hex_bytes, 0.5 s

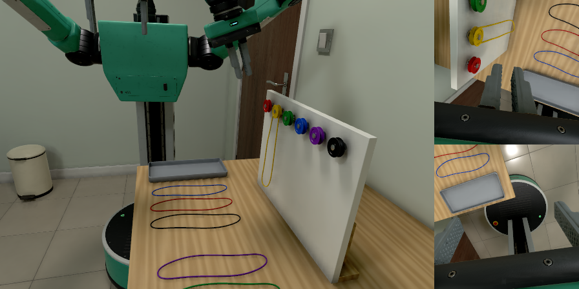R -240 -9 723, 0 100 0, -100 0 -9, 110. L 64 74 652, 33 94 8, -91 34 -21, 12. Camera 1241, 1 37 93, 100 -4 0

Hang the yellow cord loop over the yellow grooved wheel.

8007FF8008008007FF0007FB8038047F38117FB45D
